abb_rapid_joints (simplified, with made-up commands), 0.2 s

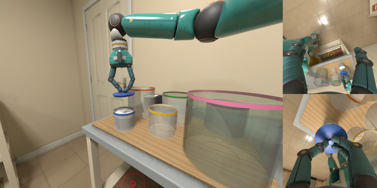R joints 97 55 -70 78 -83 98 -15, 541 -212 1038, -2 -3 -100, -51 -86 4, 5, tips 0 -11 143, 12 11 145, -12 11 145. L joints 133 79 -83 94 -55 112 44, 387 268 1271, 0 0 -100, 100 -8 0, 126, tips 0 75 145, 12 -74 147, -12 -74 147. Torso joints 475. Base. Head -35 10. Camera 184 -53 1085, 81 -56 -18, -57 -82 0
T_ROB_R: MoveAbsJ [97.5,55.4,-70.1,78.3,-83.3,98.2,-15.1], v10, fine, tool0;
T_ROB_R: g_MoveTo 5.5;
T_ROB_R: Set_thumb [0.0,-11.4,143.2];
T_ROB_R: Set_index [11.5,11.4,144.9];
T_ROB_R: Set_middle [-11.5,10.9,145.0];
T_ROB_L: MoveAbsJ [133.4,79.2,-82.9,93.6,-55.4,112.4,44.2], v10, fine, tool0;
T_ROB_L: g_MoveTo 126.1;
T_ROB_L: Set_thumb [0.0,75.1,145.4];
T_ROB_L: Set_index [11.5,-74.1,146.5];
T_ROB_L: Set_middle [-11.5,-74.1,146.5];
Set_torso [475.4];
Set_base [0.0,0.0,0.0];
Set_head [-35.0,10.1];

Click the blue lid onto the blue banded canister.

T_ROB_R: MoveAbsJ [93.8,55.0,-71.0,80.6,-85.4,94.3,-13.8], v300, fine, tool0;
T_ROB_R: g_MoveTo 0.0;
T_ROB_R: Set_thumb [0.0,3.6,135.6];
T_ROB_R: Set_index [11.5,0.3,140.4];
T_ROB_R: Set_middle [-11.5,-2.7,139.1];
Set_base [-0.1,0.0,0.0];
